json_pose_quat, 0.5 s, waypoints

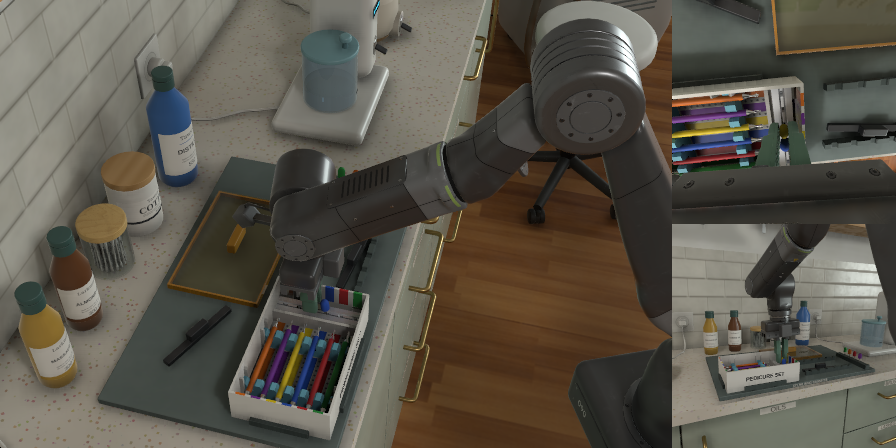R 540 -230 59, -4 -5 -100, -44 -89 6, 10. Base. Camera 664 570 1007, -14 -70 -70, -98 19 0
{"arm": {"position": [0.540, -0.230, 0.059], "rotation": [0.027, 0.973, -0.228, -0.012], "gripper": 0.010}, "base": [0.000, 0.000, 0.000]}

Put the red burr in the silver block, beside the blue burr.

{"arm": {"position": [0.540, -0.230, 0.061], "gripper": 0.025}}
